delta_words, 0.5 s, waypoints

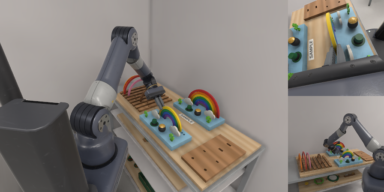R 98 532 814, 40 64 -65, -85 0 -53, 8. Base. Camera 640, -1 49 87, 100 1 0

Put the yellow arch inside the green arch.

R down 1 ccw 1 open 15 B500500500
